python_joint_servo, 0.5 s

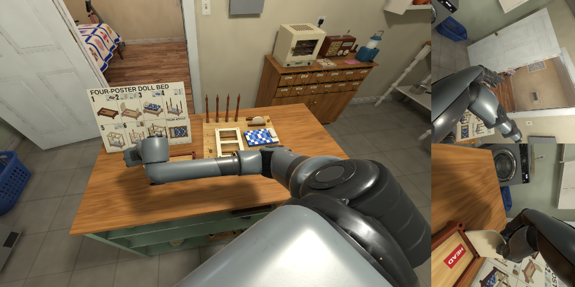R joints 33 32 -57 108 11 -59 -10, 584 -9 127, 58 -28 -76, 34 94 -9, 0, tips 17 38 123, 24 54 125, 6 53 124, -14 43 56. L joints -35 98 84 137 -103 52 -14, 431 153 630, 67 -73 13, -71 -59 38, 96, tips 17 13 122, 29 -106 123, 6 -107 125, -18 -107 121. Torso joints 748. Base. Head -33 50. Camera 115 -42 659, 54 -35 -76, -54 -84 0
right.servo_j([0.583, 0.567, -0.999, 1.884, 0.186, -1.037, -0.170])
right.gripper.move(0.000)
right.move_thumb(0.017, 0.038, 0.123)
right.move_index(0.024, 0.054, 0.125)
right.move_middle(0.006, 0.053, 0.124)
right.move_ring(-0.014, 0.043, 0.056)
left.servo_j([-0.608, 1.716, 1.463, 2.392, -1.795, 0.911, -0.244])
left.gripper.move(0.096)
left.move_thumb(0.017, 0.013, 0.122)
left.move_index(0.029, -0.106, 0.123)
left.move_middle(0.006, -0.107, 0.125)
left.move_ring(-0.018, -0.107, 0.121)
torso.move(0.748)
base.move(0.000, 0.000, 0.000)
head.move(-0.572, 0.868)

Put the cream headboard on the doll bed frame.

right.servo_j([0.586, 0.563, -1.003, 1.864, 0.198, -1.016, -0.181])
right.move_thumb(0.021, 0.062, 0.112)
right.move_index(0.023, 0.040, 0.119)
right.move_middle(0.006, 0.043, 0.119)
right.move_ring(-0.013, 0.043, 0.056)
left.servo_j([-0.608, 1.716, 1.463, 2.391, -1.796, 0.911, -0.243])
base.move(0.000, 0.000, 0.001)
head.move(-0.569, 0.868)
